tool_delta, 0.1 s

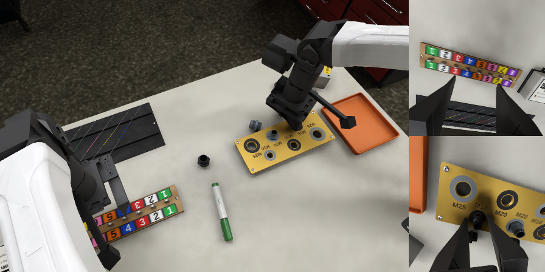R 238 577 345, -1 100 0, -63 -1 -78, 36. L -205 497 80, -5 100 -2, -88 -5 -47, 75. Camera 612, -2 88 47, 100 3 0

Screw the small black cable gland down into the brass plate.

R499501501500501452500 L500500500500500500500
